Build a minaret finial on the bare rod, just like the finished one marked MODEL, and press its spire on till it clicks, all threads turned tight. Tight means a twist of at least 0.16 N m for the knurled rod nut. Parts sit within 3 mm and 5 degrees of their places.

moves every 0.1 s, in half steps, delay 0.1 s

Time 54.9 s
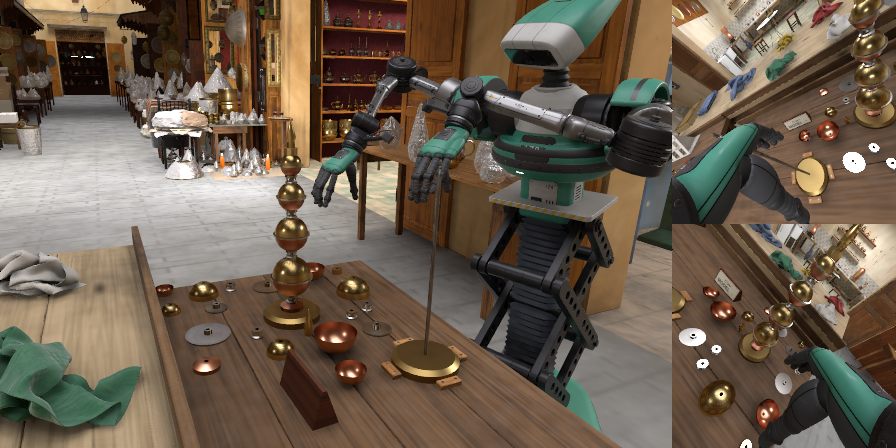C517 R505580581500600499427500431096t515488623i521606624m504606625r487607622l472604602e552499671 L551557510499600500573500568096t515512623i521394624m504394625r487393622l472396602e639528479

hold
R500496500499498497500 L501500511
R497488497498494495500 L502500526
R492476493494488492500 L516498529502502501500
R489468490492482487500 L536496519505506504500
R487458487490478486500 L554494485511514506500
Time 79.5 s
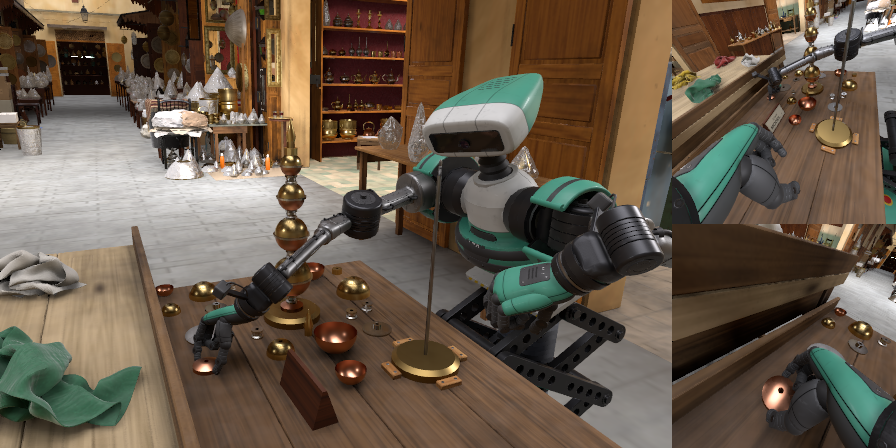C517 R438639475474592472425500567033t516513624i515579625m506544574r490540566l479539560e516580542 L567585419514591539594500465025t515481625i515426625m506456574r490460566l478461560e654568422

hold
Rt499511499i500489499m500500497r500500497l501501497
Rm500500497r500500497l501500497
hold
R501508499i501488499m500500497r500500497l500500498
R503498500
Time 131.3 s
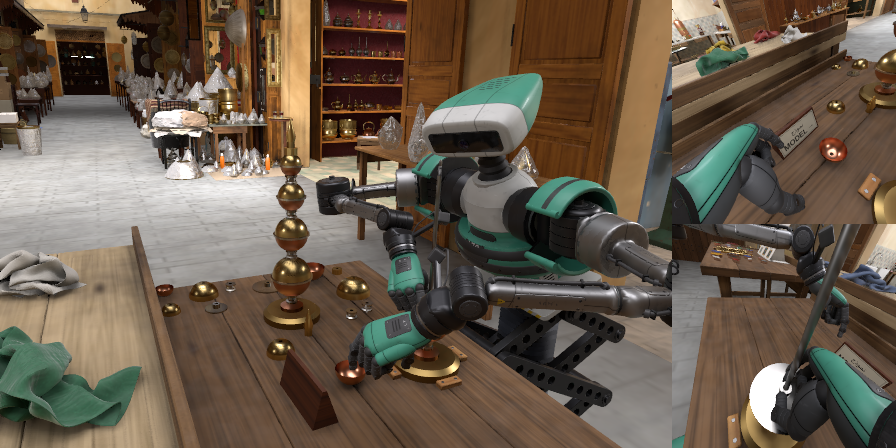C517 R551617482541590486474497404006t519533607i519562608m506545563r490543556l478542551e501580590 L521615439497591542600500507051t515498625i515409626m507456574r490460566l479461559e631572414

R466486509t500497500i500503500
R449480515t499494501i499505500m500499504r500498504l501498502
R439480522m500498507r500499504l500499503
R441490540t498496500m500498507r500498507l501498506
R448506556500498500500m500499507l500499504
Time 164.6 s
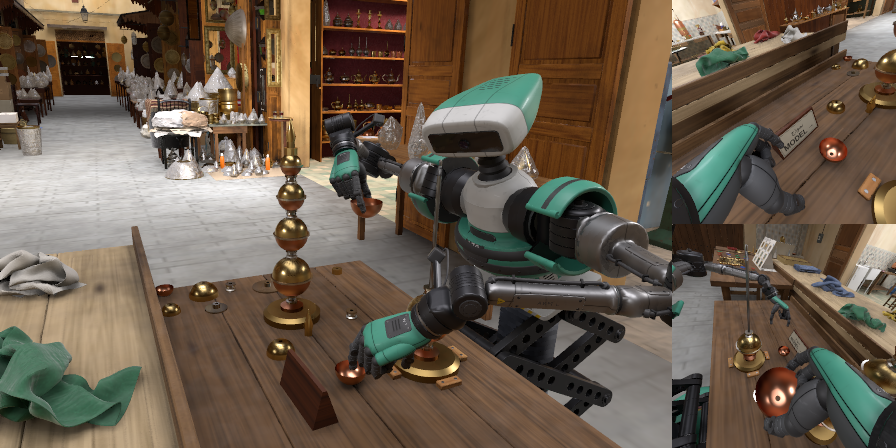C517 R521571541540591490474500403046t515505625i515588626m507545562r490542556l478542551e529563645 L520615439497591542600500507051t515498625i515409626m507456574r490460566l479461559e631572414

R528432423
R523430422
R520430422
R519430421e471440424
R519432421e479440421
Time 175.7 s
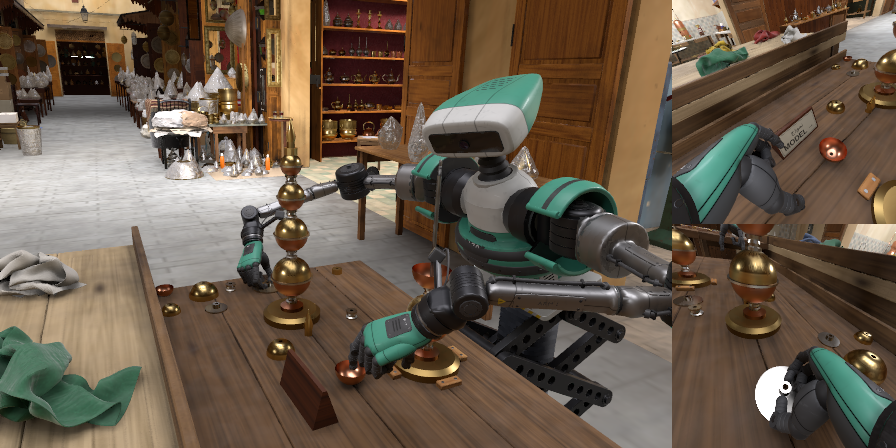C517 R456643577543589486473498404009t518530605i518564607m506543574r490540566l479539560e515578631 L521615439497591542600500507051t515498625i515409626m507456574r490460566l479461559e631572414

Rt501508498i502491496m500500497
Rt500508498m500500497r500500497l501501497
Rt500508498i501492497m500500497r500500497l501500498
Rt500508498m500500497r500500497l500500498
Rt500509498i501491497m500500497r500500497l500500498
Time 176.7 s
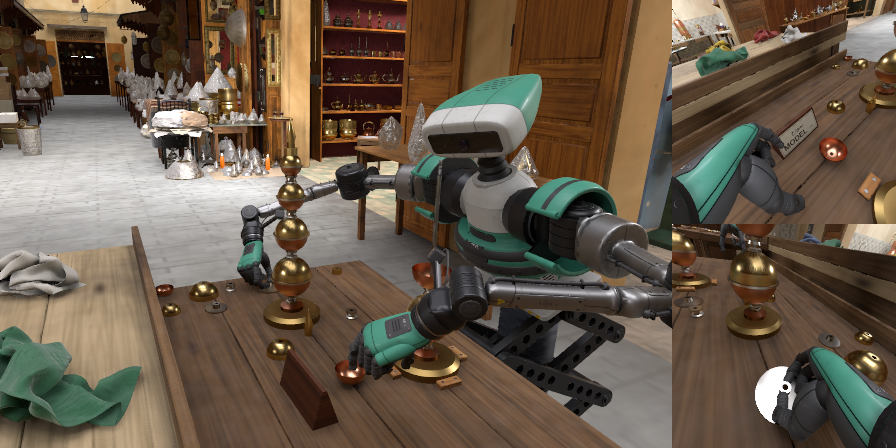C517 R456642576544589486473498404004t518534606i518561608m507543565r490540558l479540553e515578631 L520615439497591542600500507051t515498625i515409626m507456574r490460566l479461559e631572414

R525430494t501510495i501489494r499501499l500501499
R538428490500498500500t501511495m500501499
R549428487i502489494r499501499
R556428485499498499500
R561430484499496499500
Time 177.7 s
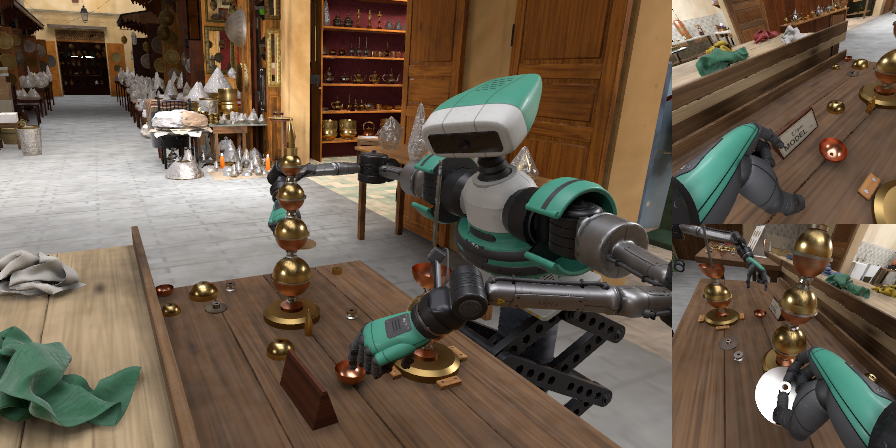C517 R481607570543590488476498403004t517534606i518561608m507545563r490542556l478542551e532570648 L520615439497591542600500507051t515498625i515409626m507456574r490460566l479461559e631572414

R559430477
R558432470500496497500
R556434463
R552436456499496499500
R549436450
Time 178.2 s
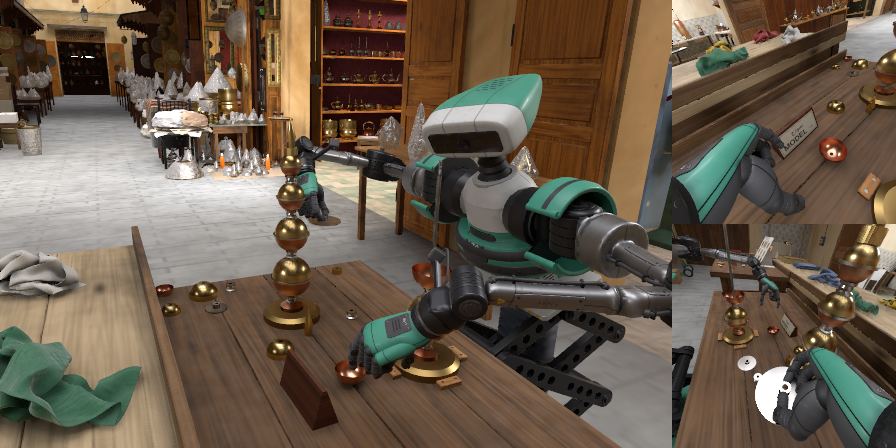C517 R497589563544589489479498402004t517534606i518561608m507545563r490542556l478542551e535568650 L520615439497591542600500507051t515498625i515409626m507456574r490460566l479461559e631572414

R546438444500498500500
R543442439500496500500e466478478
R539446435e460472469
R536448432499498499500e457470464
R533452429499498499500e456470457 Le501502499
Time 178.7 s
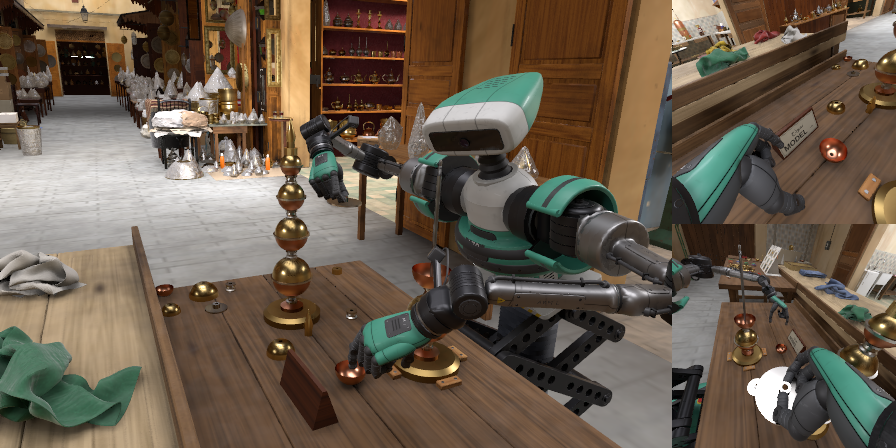C517 R510572546544589490482498402004t517534606i518561608m507545563r490542556l478542551e525562642 L521615439497591542600500507051t515498625i515409626m507456574r490460566l479461559e631571414

R530450426500496500500e456466451
R532452425e456464442
R532450425e460464441
R532452425497498500500e466464441
R530452426497496500500e470458434
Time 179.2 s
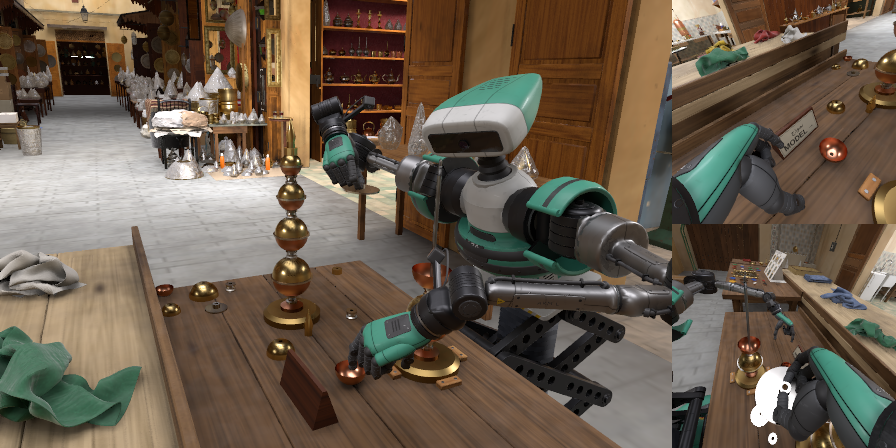C517 R518561528544589492484499401004t517534606i518561608m507545563r490542556l478542551e516555630 L520615439497591542600500507051t515498625i515409626m507456574r490460566l479461559e631572414

R530452426e474460432
R532452425500498500500e478458428
R532452425500498500500e485456427
R532452425e491456427
R530454426499498499500e496460426
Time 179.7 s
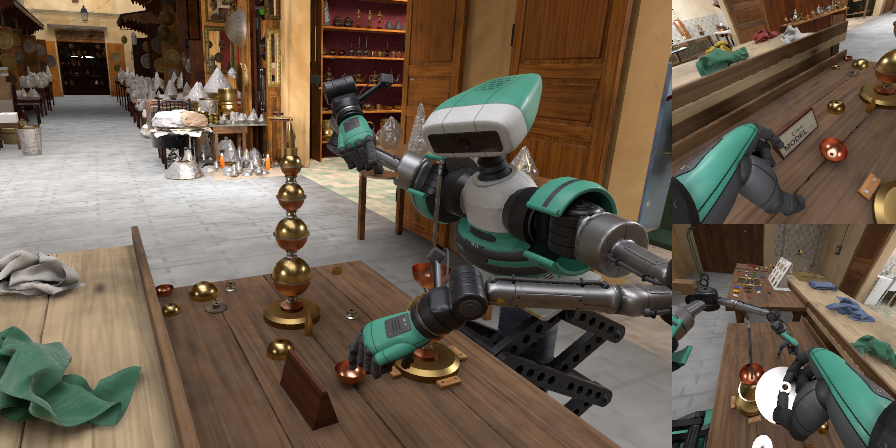C517 R527547506544589493487499401004t517534606i518561608m507545563r490542556l478542551e509541607 L520615439497591542600500507051t515498625i515409626m507456574r490460566l479461559e631572414

R529454430497496500500
R528458435
R525462440
R521466450500498500500
R517474463
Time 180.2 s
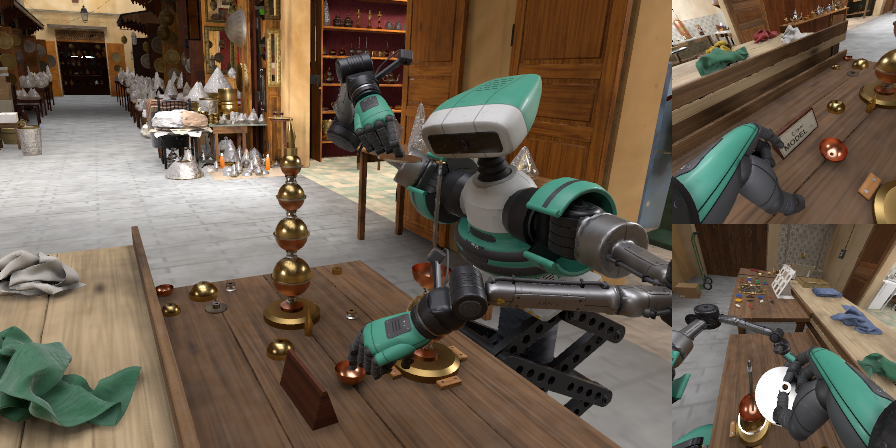C517 R533537489544589494489498401004t517534606i518561608m507545563r490542556l478542551e510534592 L520615439497591542600500507051t515498625i515409626m507456574r490460566l479461559e631572414

R512482476e510484476
R507490487e507490493
hold
hold
hold
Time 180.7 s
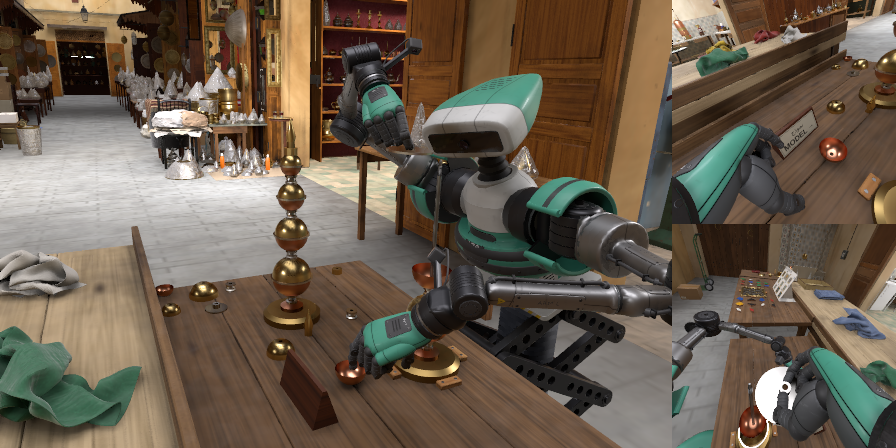C517 R536533483544589494490498400004t517534606i518561608m507545563r490542556l478542551e512530585 L521615439497591542600500507051t515498625i515409626m507456574r490460566l479461559e631572414

R514498500
R531498500499500499500
R547498498499500496500
R555498498500500494500
R549500498501500496500
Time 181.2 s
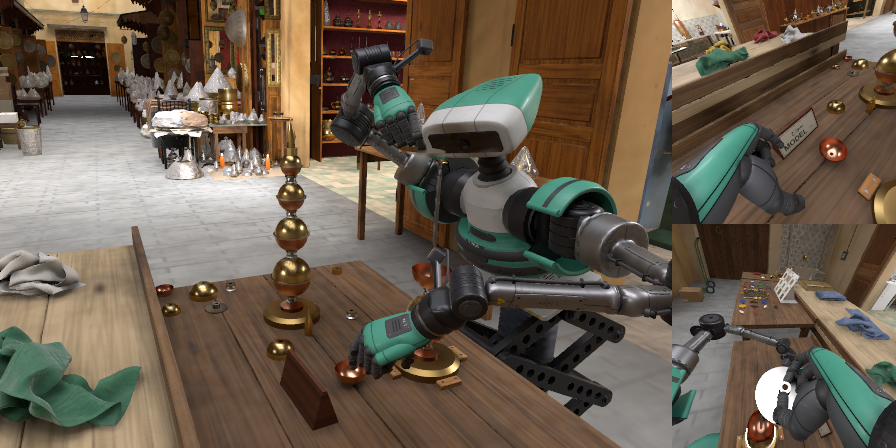C517 R543533483546588494490498401004t517534606i518561608m507545563r490542556l478542551e512530585 L521615439497591542600500507051t515498625i515409626m507456574r490460566l479461559e631572414

R538504498
R523510500
R510518501e489518500
R501520501e486522500
R500524500e490516504
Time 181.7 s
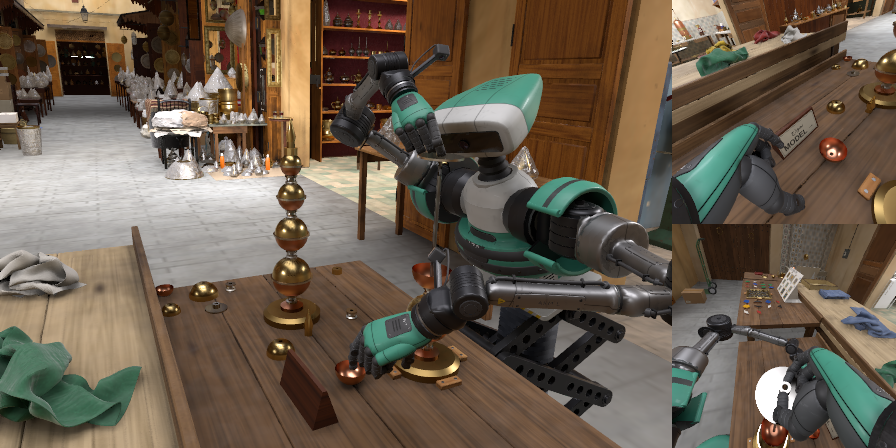C517 R550537482547588494490499401004t517534606i518561608m507545563r490542556l478542551e511532585 L520615439497591542600500507051t515498625i515409626m507456574r490460566l479461559e631572414

R500532500e492514511
R501546501e490516513
R500564500e487522516
R500580500e485528516
R500592500e482536516
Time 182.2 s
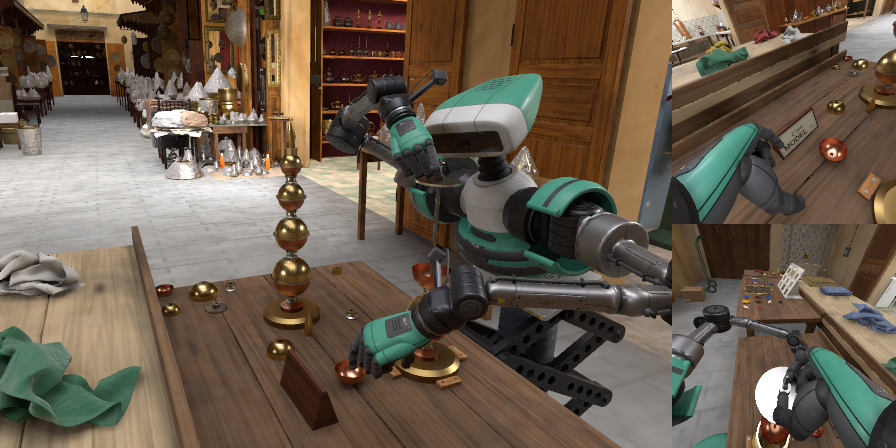C517 R550550482547588494490499401004t517534606i518561608m507545563r490542556l478542551e509535587 L521615439497591542600500507051t515498625i515409626m507456574r490460566l479461559e631572414

R499594501e483536517
R500600503e485536516
R500598500t502511494r500501499e486534511
R500592500e487530507
R501582501e492526506
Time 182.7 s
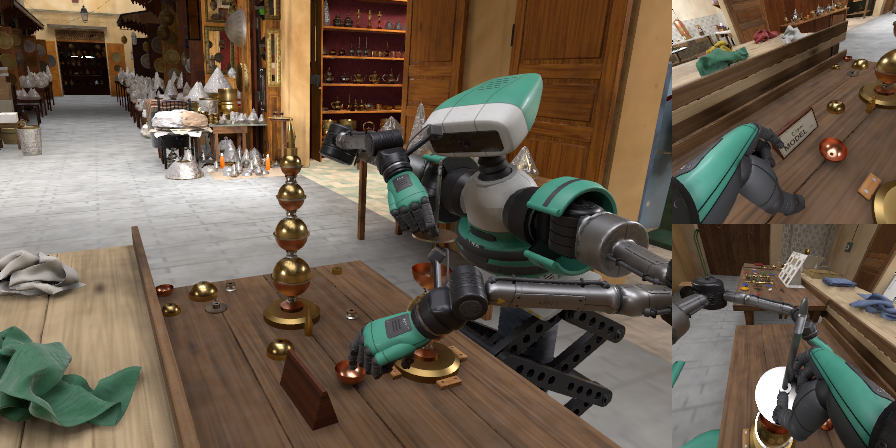C517 R550576482548588494490499400004t518534606i518561608m507545563r490542556l478542551e504545590 L520615439497591542600500507051t515498625i515409626m507456574r490460566l479461559e631571414

R501564501e493520504
R501546501e494516503
R499532501e497510500
R500520500e499504501
hold
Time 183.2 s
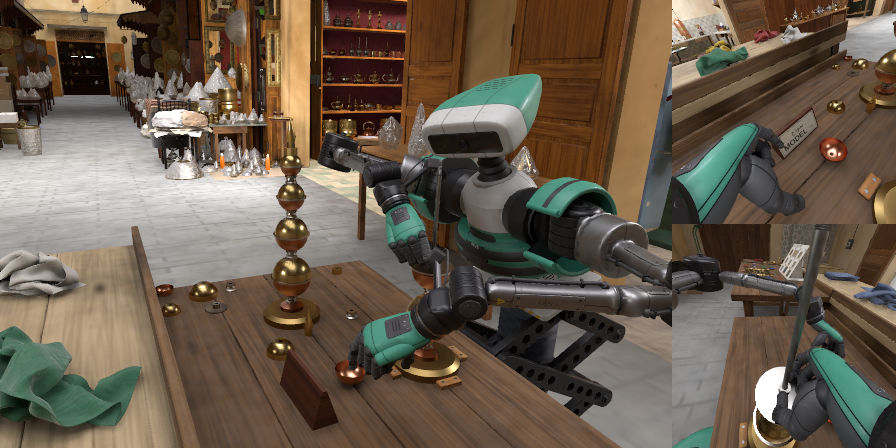C517 R550590482548588494490498400004t518534606i518561608m507545563r490543556l478542551e503550591 L520615439497591542600500507051t515498625i515409626m507456574r490460566l479461559e631572414

hold
hold
R500500500t501508496i502492496
Rt500503499i500497499
Rt500499500i500501500
R496498501t500498500
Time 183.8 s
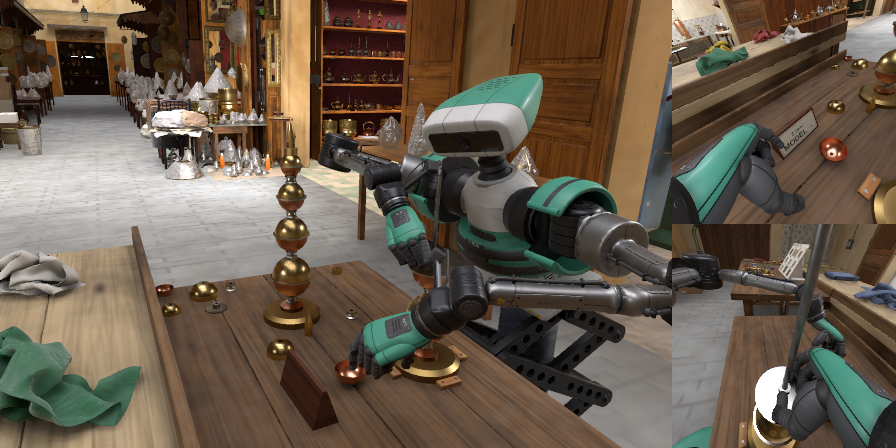C517 R550591483548588494490498400005t518533606i518562608m507545563r490543556l478542551e503550591 L521615439497591542600500507051t515498625i515409626m507456574r490460566l479461559e631571414

R482492502t500498500i500502500
R465484505t500497501i500502500
R448478510t499495501i499506500m500500502r500499501l500499501
R437474519500502500500t499494501m500499506r500499502
R440476539501506499500r500500505l501498505e505506549
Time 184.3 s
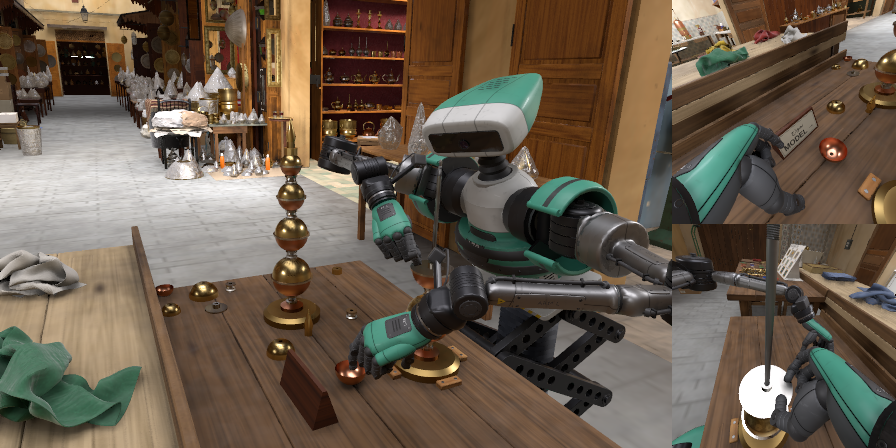C517 R542587484548588494490498401012t518528607i517566608m507545564r490542556l478541551e502552593 L521615439497591542600500507051t515498625i515409626m507456574r490460566l479461559e631571414

R448480561501512499500t500498499m500500506r500499504l501499504e512504573
R454484584500518500500m500500506r500499507l501498504e524504599
R457486601501524501500l500499504
R459488608501528501500t499500500r500499504l500500504
R460488606501528501500r500500502l500500502
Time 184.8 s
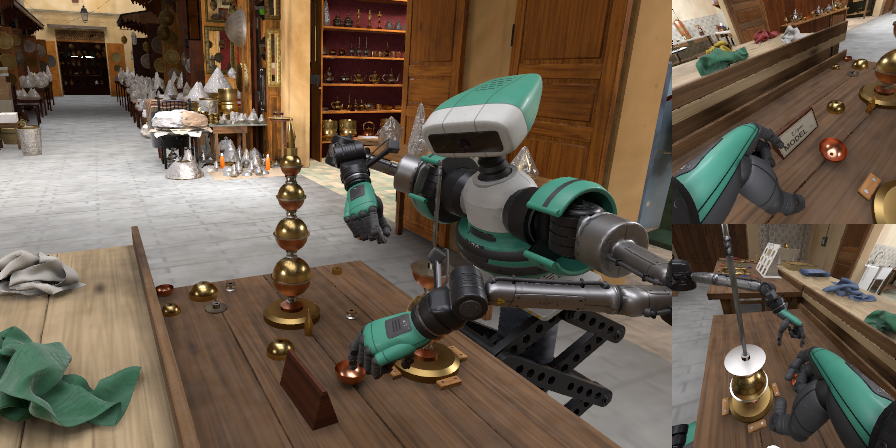C517 R527582507546588485471498404016t518525606i517569608m507544574r490540565l478539559e510555622 L521615439497591542600500507051t515498625i515409626m507456574r490460566l479461559e631572414

R459490605503528500500
R459490605503528500500
R460488606503528500500
R459488608504526501500
R456490605504526501500
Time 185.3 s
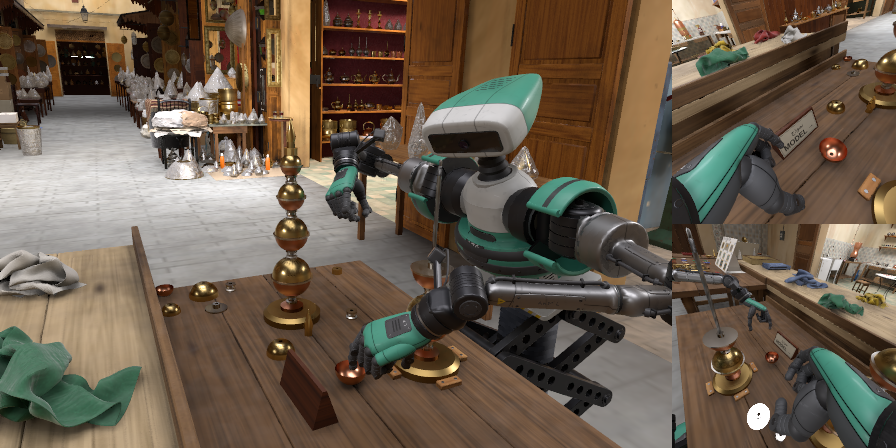C517 R516580532540588475449499414016t517525606i517569608m507544574r490540566l478539559e526563642 L521615439497591542600500507051t515498625i515409626m507456574r490460566l479461559e631572414

R451494601503528500500
R443500595503528500500
R434508590503528500500e550526526
R422520577503528500500e533520515
R413532560503528500500e516512507
